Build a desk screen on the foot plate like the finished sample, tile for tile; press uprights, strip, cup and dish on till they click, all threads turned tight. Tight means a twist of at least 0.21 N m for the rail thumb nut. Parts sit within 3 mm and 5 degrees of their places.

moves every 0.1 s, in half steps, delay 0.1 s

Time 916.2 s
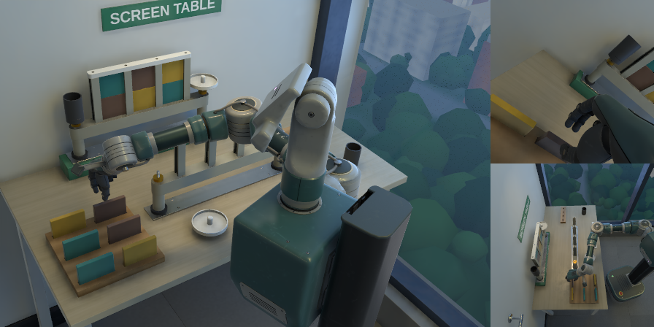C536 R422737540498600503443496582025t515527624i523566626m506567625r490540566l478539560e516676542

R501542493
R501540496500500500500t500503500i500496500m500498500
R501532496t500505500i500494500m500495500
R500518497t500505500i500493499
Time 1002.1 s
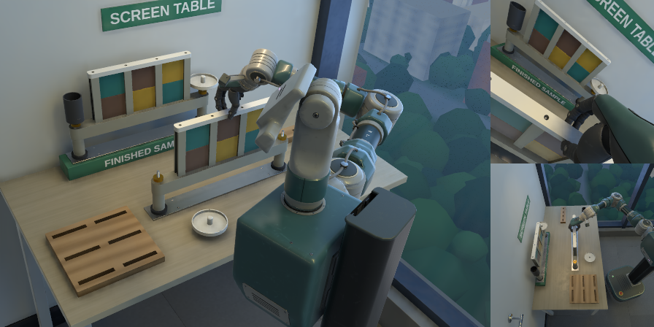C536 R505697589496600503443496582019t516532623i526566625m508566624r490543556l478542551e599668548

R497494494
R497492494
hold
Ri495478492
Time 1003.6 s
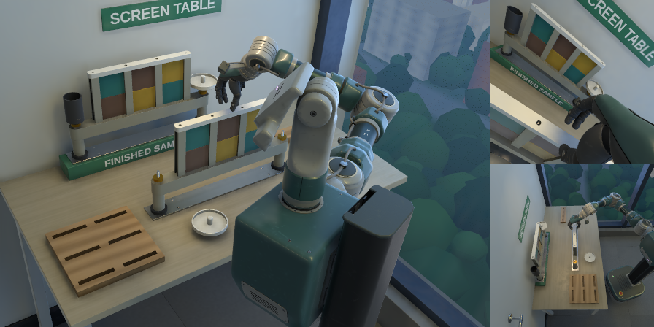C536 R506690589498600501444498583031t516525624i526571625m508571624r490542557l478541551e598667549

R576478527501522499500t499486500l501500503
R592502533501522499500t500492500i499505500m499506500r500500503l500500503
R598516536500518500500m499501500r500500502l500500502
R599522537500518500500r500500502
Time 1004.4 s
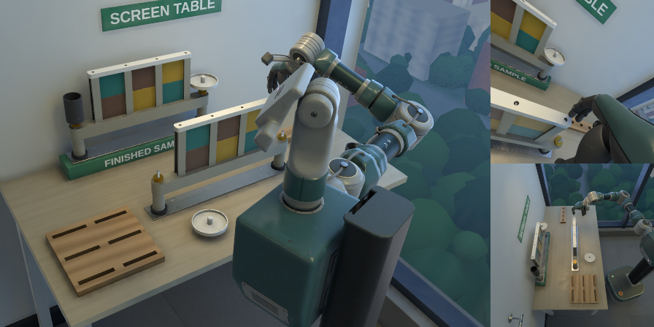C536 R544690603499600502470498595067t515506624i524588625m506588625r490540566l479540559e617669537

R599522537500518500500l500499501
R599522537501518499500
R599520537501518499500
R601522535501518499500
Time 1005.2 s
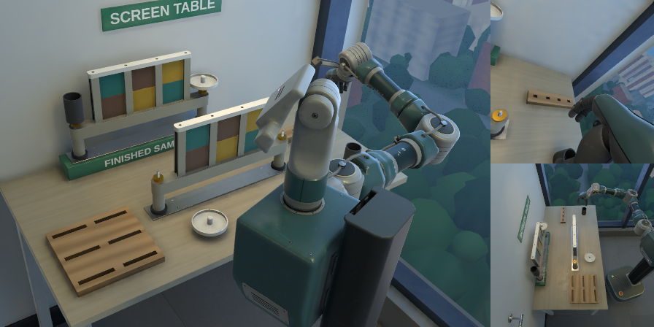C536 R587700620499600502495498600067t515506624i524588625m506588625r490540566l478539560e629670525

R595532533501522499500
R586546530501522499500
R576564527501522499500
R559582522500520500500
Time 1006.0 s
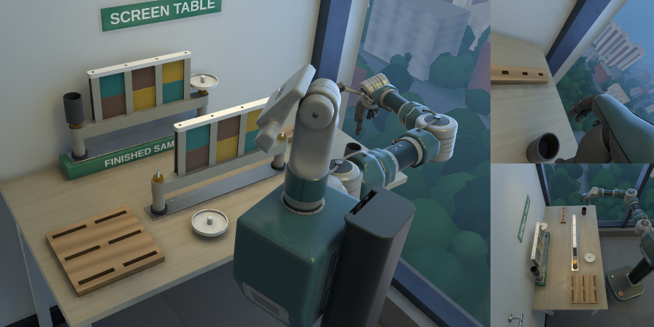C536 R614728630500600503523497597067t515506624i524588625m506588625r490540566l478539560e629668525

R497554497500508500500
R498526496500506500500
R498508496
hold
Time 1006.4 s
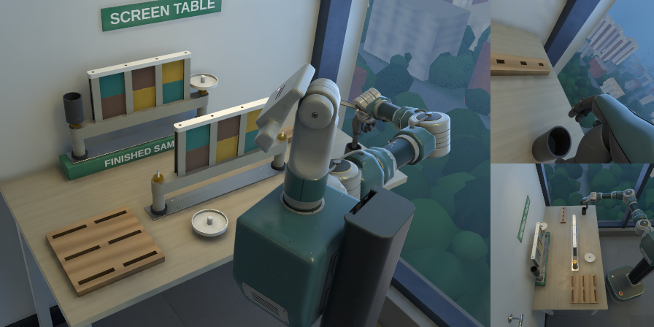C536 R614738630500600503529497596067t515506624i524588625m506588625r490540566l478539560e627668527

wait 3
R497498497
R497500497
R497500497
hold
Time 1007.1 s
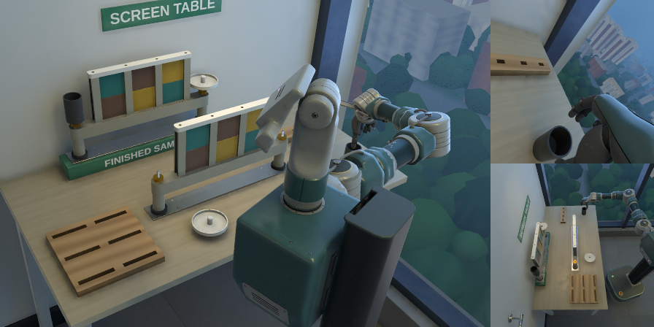C536 R614739630501600503529497596067t515506624i524588625m506588625r490540566l478539560e627668527

hold
R497514497
R498532496
R498542496
R498540496t500504500i500497500m500497500
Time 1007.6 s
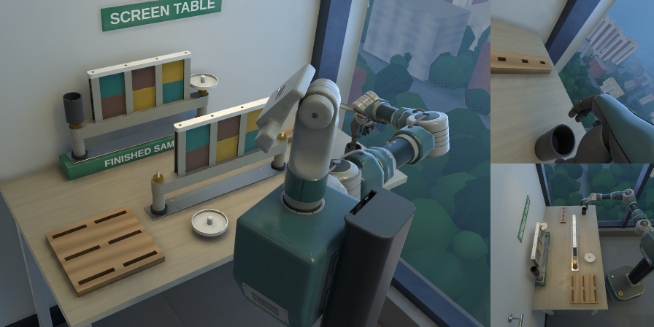C536 R613742630501600503529497596067t515506624i524588625m506588625r490540566l478539560e626669528

R498530496t500506500i500495500m500495500
R498518496i500495500m500495500
R500508497t500505500i500495500m500495500
R500504497t500505500i500495500m500495500
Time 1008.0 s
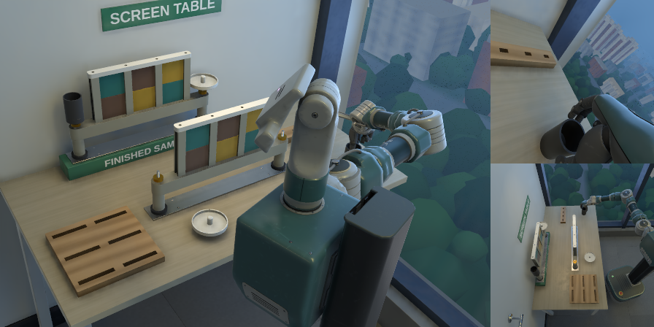C536 R613749630501600503529497596058t515511624i524583625m506584625r490540566l478539560e625669530

Ri500495500m500495500
R498500496t500504500i500495500m500495500
Rt500499500i500495500m501500500
R500500497t500503500i500499500m500499500
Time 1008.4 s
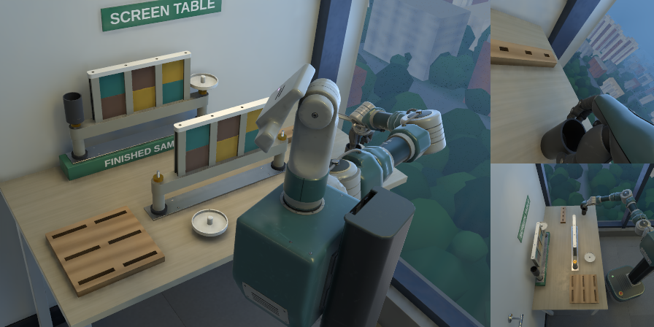C536 R613750630501600503529497596050t515514624i524578625m506579625r490540566l478539560e624669530

Rt500511499i499497499m500496499r500500498l501501498
Rt501518497i499494499m500492498r500500497
Rt501518497i499492499m500492498l501500497
Rt501517497i499491499m500490498r500500497l501500497
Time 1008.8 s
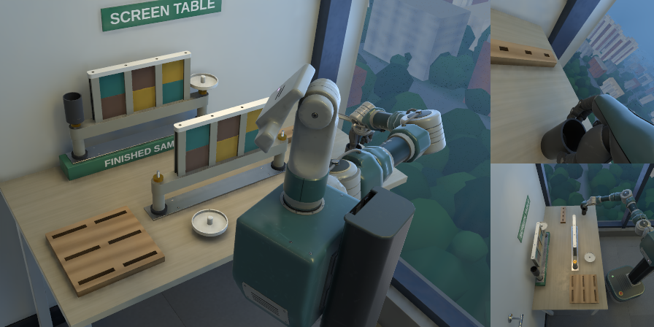C536 R614750630501600503529497596047t515516624i524578625m506579625r490541564l479540558e624669530

Ri499490499r500500497
R500496497r500500497l500500498
Ri499491499r500500497l500500498
hold
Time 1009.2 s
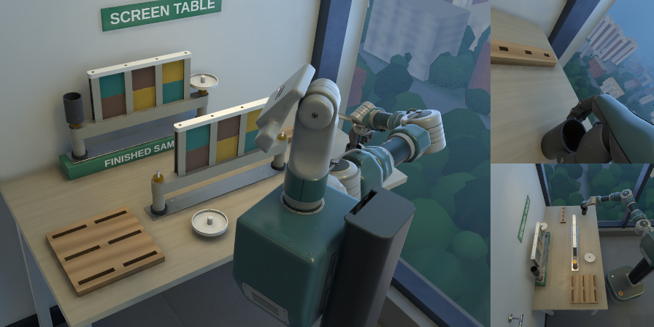C536 R614750630501600503529497596047t515516624i524577625m506578625r490540561l479540555e624669530

Rt501518497r500501497l500501498
hold
R497484497500498500500
R497458497500496500500r500501498l500501498
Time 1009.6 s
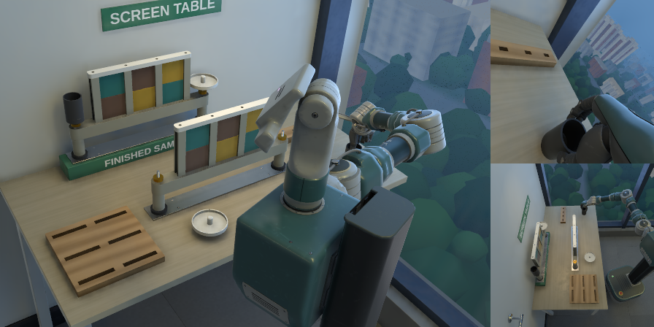C536 R614750630501600503529497596047t515516624i524577625m506578625r490541558l479540553e624669530

R500428497500492500500
R500402497500488500500e519498479
R497388494500486500500t502518497r499501499e520502475
R488384492500484500500
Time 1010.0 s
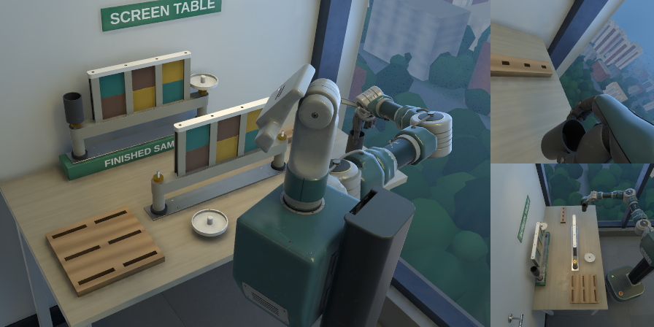C536 R614733630501600503523497597047t515516624i524577625m506578625r490542556l478541551e628668526

R474388487500484500500
R458396478500486500500
R439410469500484500500
R423426462500480500500
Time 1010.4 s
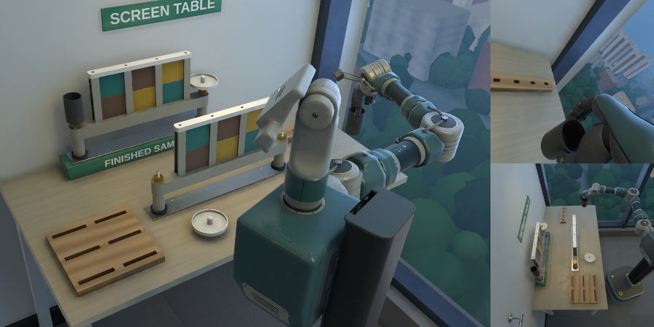C536 R609713628500600503513497599047t515516624i524577625m506578625r490542556l478541551e631667522

R410444456500478500500e501506499
R403458452499478501500
R399464450499482501500
R399468450500484500500
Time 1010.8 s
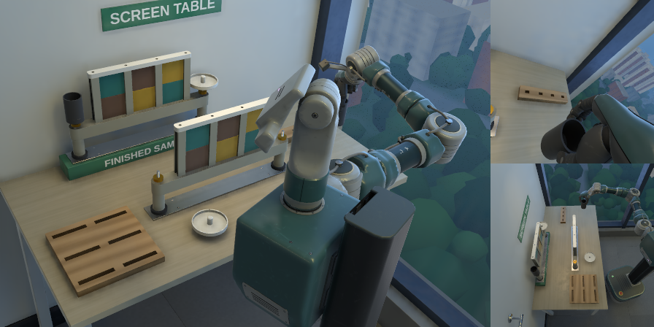C536 R589700618500600503496497600047t516516624i524577625m506578625r490542556l478541551e632667521

R399468450500484500500
R400468449499484501500
R399468448499484501500e474506531
R400468449500484500500e472510534
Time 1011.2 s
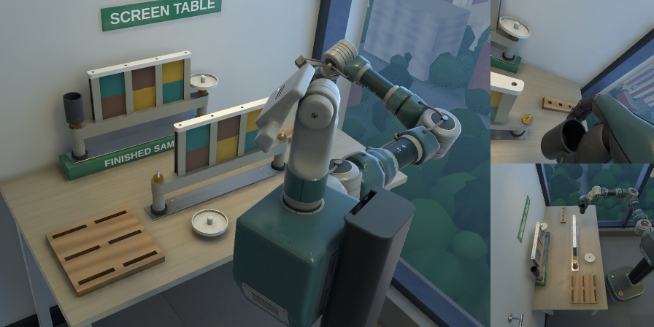C536 R567693608499600503485497599047t516516624i524577625m506578625r490542556l478541551e629666525

R399466450500484500500e465508538
R399466450499484501500e461508543
R400468449499484501500
R400468449500482500500
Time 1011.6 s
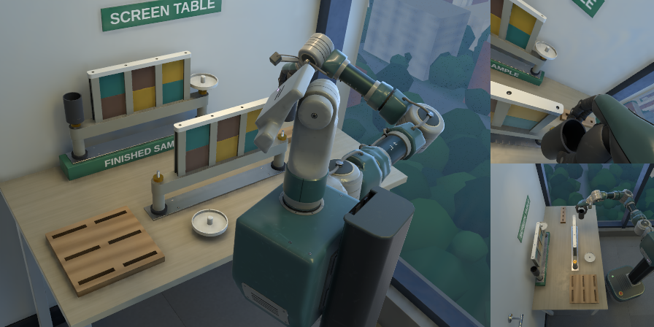C536 R546686598499600503474497596047t516516624i524577625m506578625r490542556l478541551e622668533

R402468448500482500500
R400466449500484500500
R400466449499484501500
R400466449499484501500
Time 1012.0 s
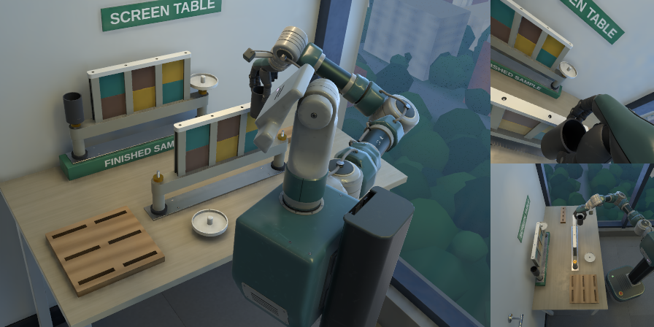C536 R525680588499600503462497592047t516516624i524577625m506578625r490542556l478541551e609669543

R402466448500484500500
R402466448500484500500t500518497r500501500
R402468448500484500500
R403468449500484500500
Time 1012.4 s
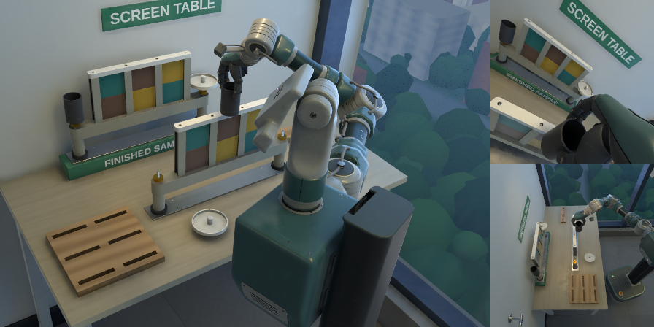C536 R506674579498600502453497588047t515516624i524577625m506578625r490543556l478541551e590668552

R403466449501484501500e412480516
R402466448500484503500e410474509
R402470448499482501500
R400474449500480500500
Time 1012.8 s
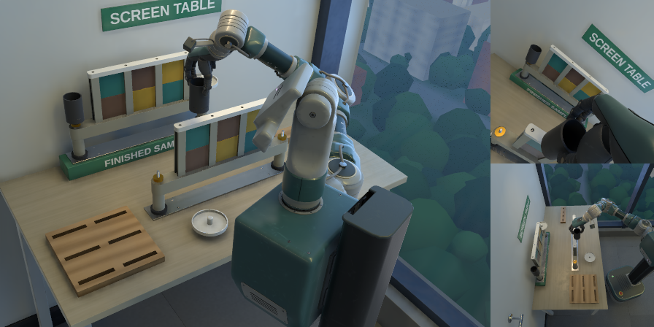C536 R485667569498600502443497582047t515516624i524577625m506578625r490543556l478541551e570664556

R403492449501478501500
R409522451501478501500
R429558462501478501500
R455588475499480501500
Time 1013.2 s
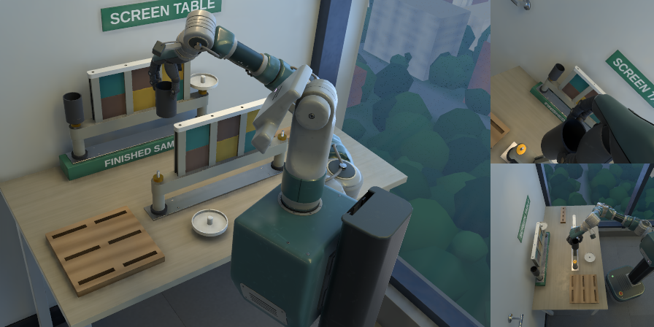C536 R465666559498600502431497572047t515516624i524577625m506578625r490543556l478541551e552661555

R481606485499482501500
R495614493500484500500
R501612496501484501500
R501610496500484503500
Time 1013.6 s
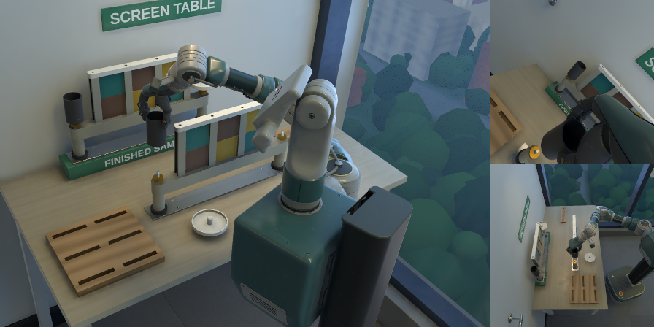C536 R458687556498600502422497562047t515516624i524577625m506578625r490543556l478541551e554671556

R501596496499488501500
R501574496500490500500
R500542497
R500518497t502518497
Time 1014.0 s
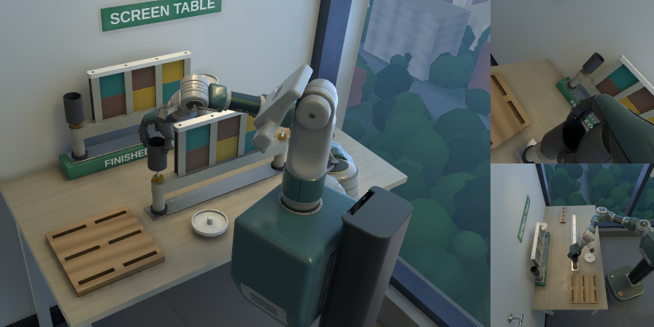C536 R458707556497600501416497554047t515516624i524577625m506578625r490543556l478541551e560680556

hold
hold
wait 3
R503496497
hold
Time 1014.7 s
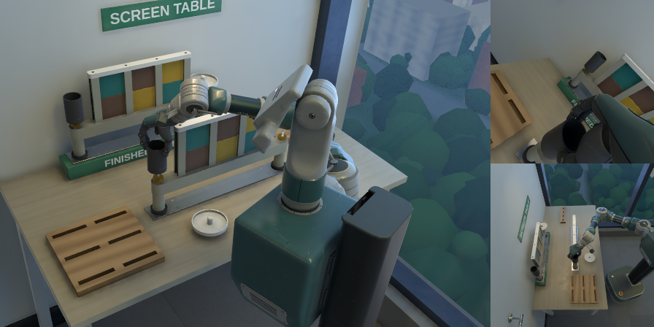C536 R458710556497600501416497554047t515516624i524577625m506578625r490543556l478541551e560681556

hold
hold
R500500497
R500504500501498499500
R501508501
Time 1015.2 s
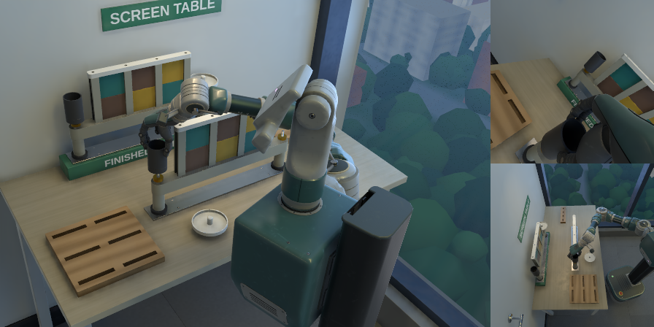C536 R458709556497600501416497554047t515516624i524577625m506578625r490543556l478541551e560681556

R501508499
R501506499
R500508497
R500510497
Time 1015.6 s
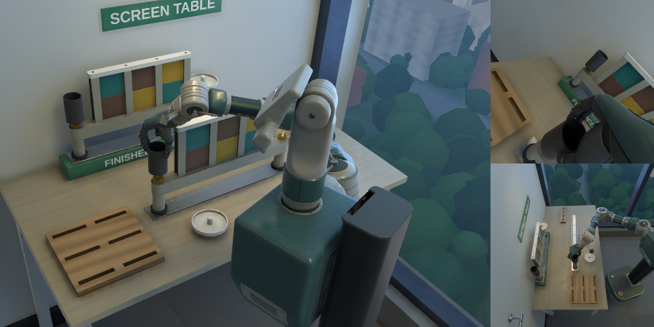C536 R459711556497600502415497553047t515516624i524577625m506578625r490543556l478541551e561682556

R501510496
R501508496
hold
R500500497
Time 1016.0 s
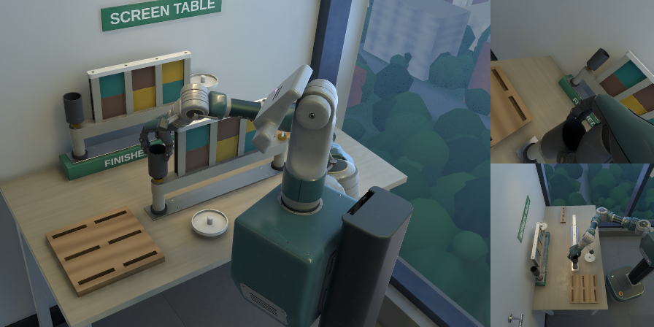C536 R459714556497600502415497553047t515516624i524577625m506578625r490543556l478541551e561682556

hold
hold
R500506497t503528494i499486498m499486497
R500516497t504540487i498480495m499480494
R500522497t504541487
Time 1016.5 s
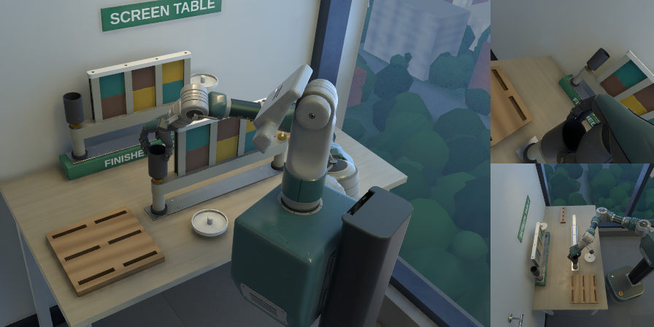C536 R459714556497600502415497553047t515516624i524577625m506578625r490543556l478541551e561683556

R500526497t504542486i498479495m500479494
R500534497
R501538499i498479495m500479494
R501538499
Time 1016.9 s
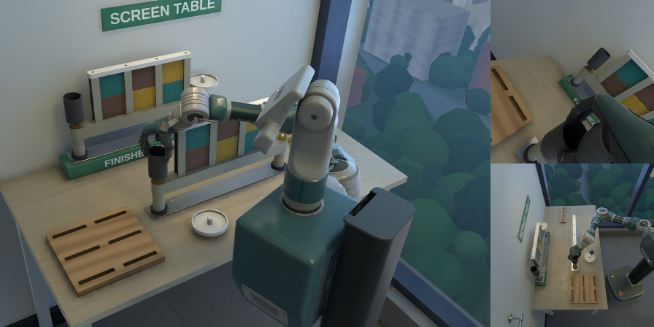C536 R458716556496600502415495553045t515517624i524576625m506577625r490543556l478541551e561684555

hold
R501524499497500494500
R501510499
R500502497
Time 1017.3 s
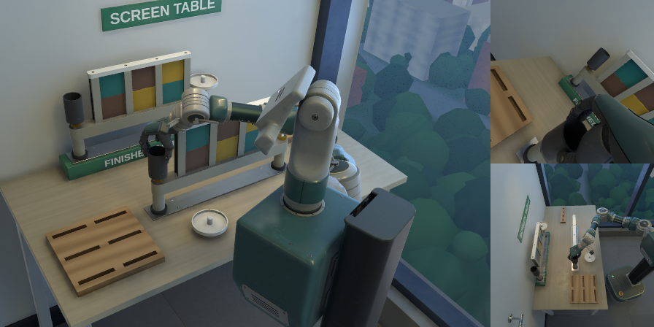C536 R458716556496600502415495553045t516517624i524576625m506577625r490543556l478541551e561684555

R501494496
R501494496
R501494496
hold
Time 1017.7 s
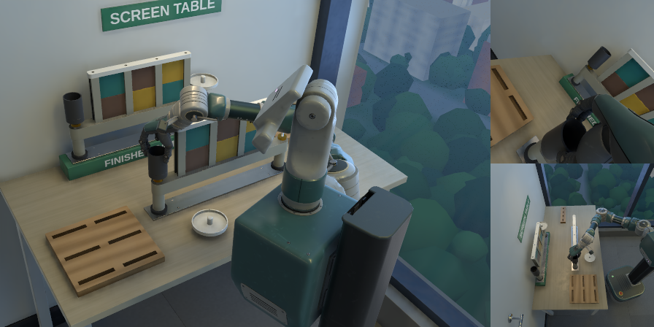C536 R458715557498600501415497553045t516516624i524575625m506577625r490543556l478541551e561683556

hold
R501494496t501523495i499490498m500489497
R501492496500500500500t500499500i500499500m500499500
Ri500501500m500501500
R501492496t500499500i500501500m500501500
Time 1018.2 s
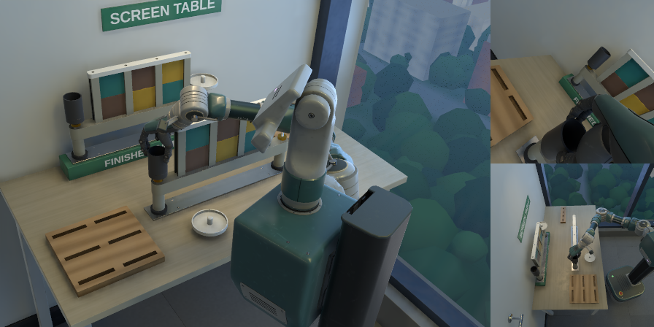C536 R458715557498600501415497553047t516515625i524576625m506578625r490543556l478541551e561683556

R501492496t500499500i500502500m500502500
R500494497t500498500i500502500m500502500
R500492497t500492500i499508500m500508500r500498503l500500502
R500484497t500492500i499510500m500510500r500499503l500499503
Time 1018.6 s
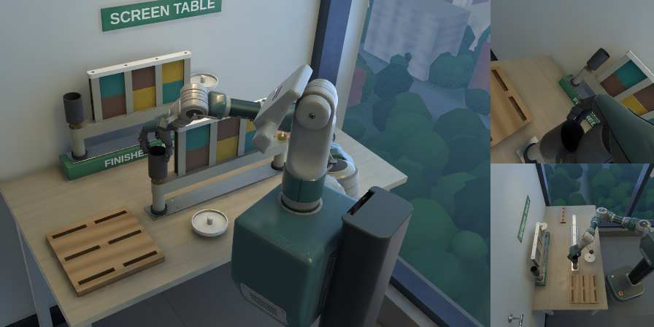C536 R458713556498600501415497553053t516512625i524579625m506581626r490543556l478541551e561683556

R503458497t499495500i499506500m500506500r500498507l501498506
R511434494500498500500i500502500m500500499
R539432481500494500500m500498500r500500504l500500503
R569450469501490499500t500503500i500497500m500498500r500499504l500500503
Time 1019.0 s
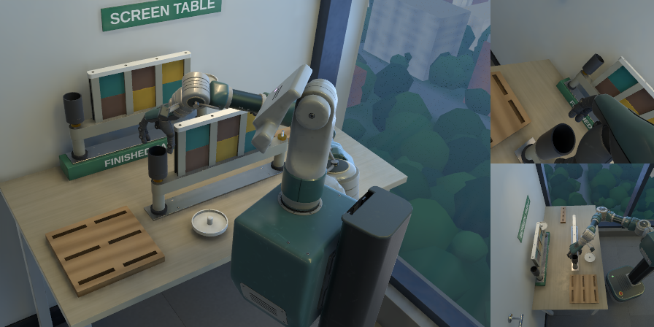C536 R459706556497600501415497553067t515506625i523587625m506588625r490541563l479539556e560680556

R593482461501490499500t500508500i500491500m500493500
R600512456500492500500t500511500i500488500m500488500
R600534456499492499500t500511500i500488500m500488500
R593548458499492499500t500510500i500489500m500488500
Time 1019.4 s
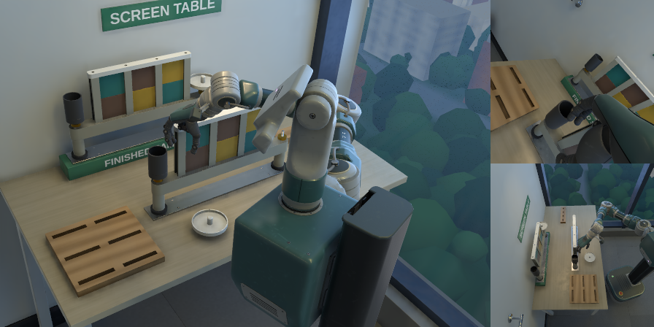C536 R479702548497600502412497547048t515514625i524577625m506578625r490540566l478539559e577677555

R581566463499492499500t500509500i500495500m500495500
R565584468499492499500t500503500i500496500m500495500
R544598478499492499500i500499500m500499500
R526608486500492500500t500508498i500495499m500494499r500501499l501500499
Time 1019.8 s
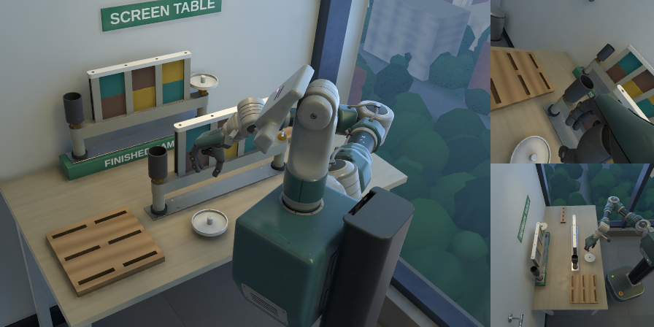C536 R495717541498600501409498541032t515523625i524569625m506570625r490540566l478539559e597676549

R512610492500492500500t500502500i500499500m500499500l501500500
R504604496500494500500t500507499i500497500m500496499
R500584497500496500500t500498500i500502500m500502500
R500560497500496500500t500498500i500502500
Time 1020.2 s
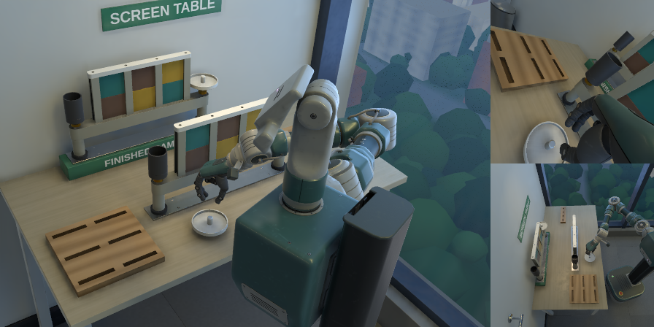C536 R497739540498600501407498537024t515528624i524566625m506566625r490541566l479539559e602679547

R500530497
hold
hold
hold
R499516499
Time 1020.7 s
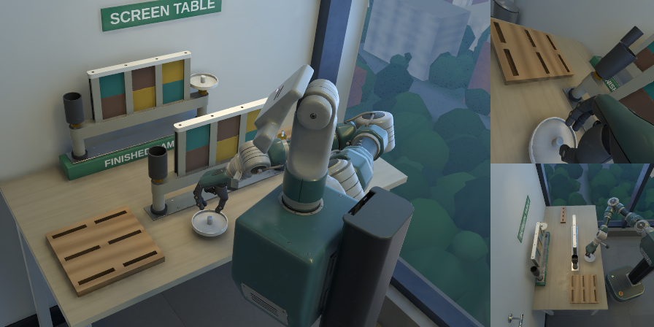C536 R497745540498600501406498535028t515525624i524569625m506569625r490541566l479539559e601681547

R499534499
R500546497
R500542497t500502500i500498500m500498500
R500532497t500504500i500496500m500496500e493506502
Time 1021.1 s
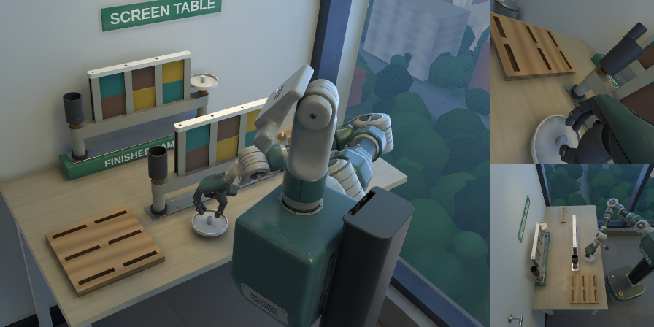C536 R497751540498600501406498535029t515525624i524569625m506569625r490541566l479539559e600684547

R500518497t500504500i500496500m500496500e496500502
R500508497t500504500i500496500m500496500
R501506496t500503500i500496500m500496500
Rt500503500i500496500m500496500
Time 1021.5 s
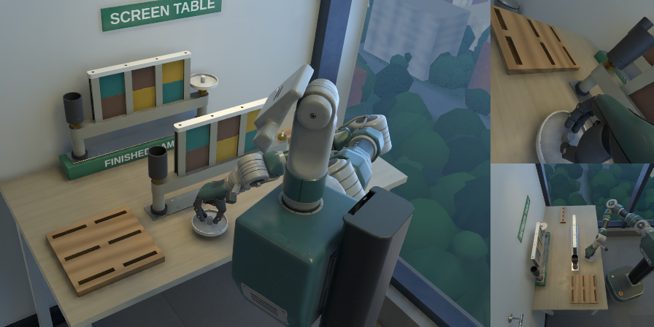C536 R497756540498600501407498535020t515529624i524565625m506564625r490541566l479539559e598685547

R501502499t500503500i500495500m500496500
Rt500503500i500495500m500495500
Rt500504500i500495500m500495500
Rt500499500i500495500m500501500
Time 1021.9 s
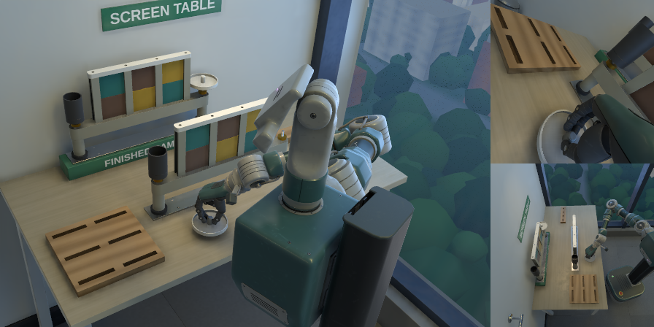C536 R497757540498600501406498535012t515532624i524559625m506560625r490541566l479539559e598685547

Ri500495500
Ri500495500
Rt500504499i499499499m500497499
R500500497t500509498i499498498m500495498r500500498l500500499
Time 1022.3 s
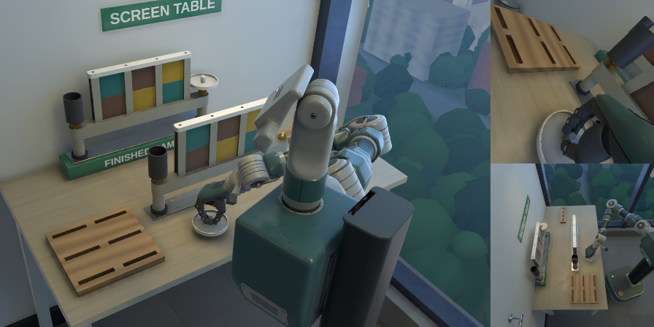C536 R497757540498600501407498535011t515531624i524554626m506561625r490541566l479539559e598685547

Rr500500497l500500497
R500500497t500509498i499497499m500495499
Rt500510497m499494498r500500497
Rt500510497i499496499r500500497l501501498
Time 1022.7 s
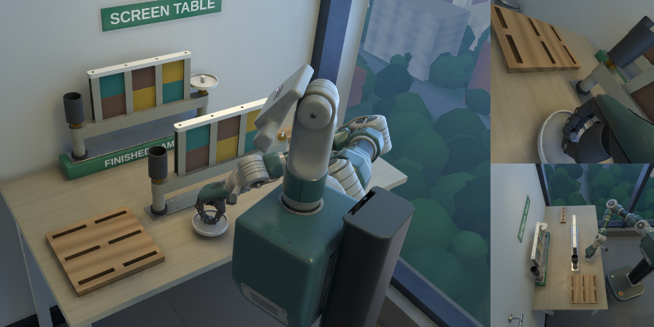C536 R497757540498600501407498535007t516534624i523553624m507560625r490540563l479540557e598685547

Rt500511496m499493497l501501498
R500486497i499496498m500492497r500500497l500501498
R500462497500502500500t500512497l500500498
R499432499501506501500r500501497l500500498
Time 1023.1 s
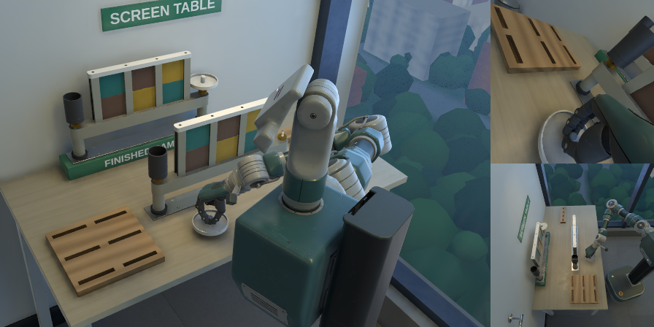C536 R497756540498600501407498535005t516535624i523552624m506559625r490540560l479540554e599685547

R500408497501510499500t500512496l500501498
R500394497501514499500t501514495i499496498m499490495r500501498l500501498
R500388497500514500500t501515494i499495498r500501498
R500388497500514500500m500489495
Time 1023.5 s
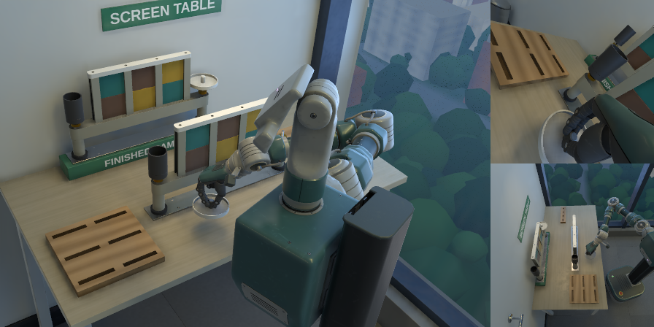C536 R497739540498600502409498542005t516535624i523552624m506559626r490541557l478541552e600680547

R499388499500514500500r499501499
R503390503500514500500t500514495r499501499
R509392514500514500500
R521400527501516499500
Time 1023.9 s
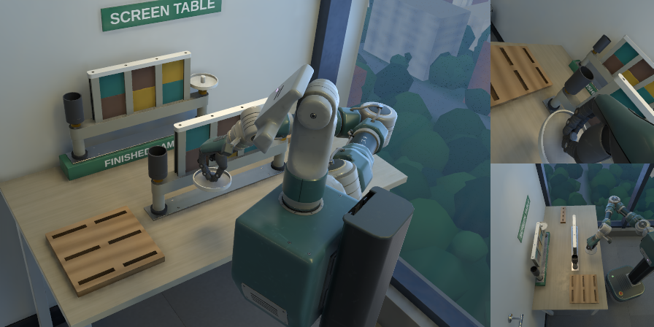C536 R497715541498600502414497551005t516535624i523552624m507559625r490542556l478541551e599676548

R532410545501518499500
R544426562500518500500
R551444574500518500500
R557462583500516500500
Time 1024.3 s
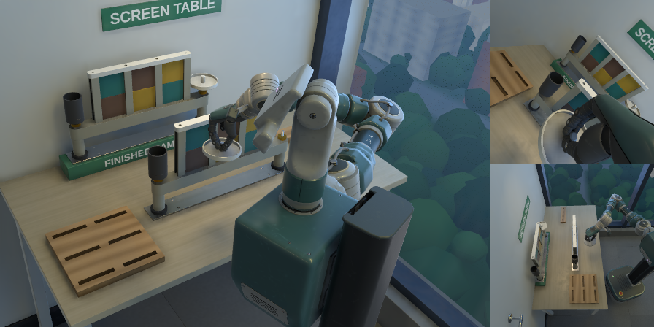C536 R504697550498600502421498561005t516535624i523551624m507559625r490543556l478541551e603672547

R559474587500514500500t500515495i500496499r500501500
R560478588501514499500
R560478585501514499500
R559478587503516500500
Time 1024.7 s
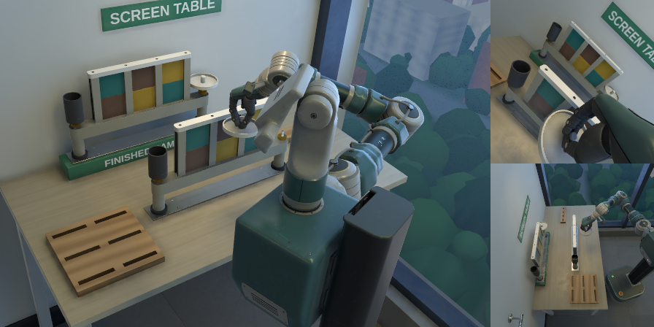C536 R516690568498600501428498570005t516535624i524551624m507559625r490543556l478541551e612669541

R559478587501516501500i499498499m498488494
R562478587500514500500
R562478587501514499500
R562478587501514499500
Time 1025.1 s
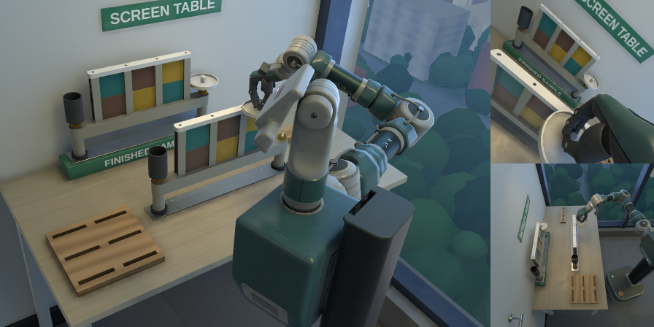C536 R527686585498600502435498576004t516536624i524551624m506559625r490543556l478541551e617667537

R560478585503514500500
R560482585501516501500
R562486587501518501500
R559504584501520499500
